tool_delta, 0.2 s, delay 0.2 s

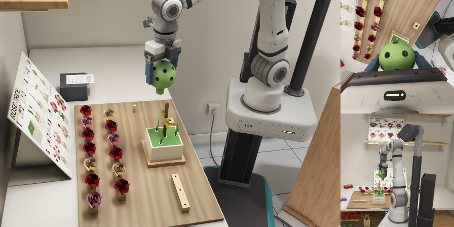R 16 557 1009, -1 100 0, 72 0 69, 89. Base. Camera 870, 5 57 82, 100 -8 0

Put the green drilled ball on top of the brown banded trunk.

R495497500500499500488
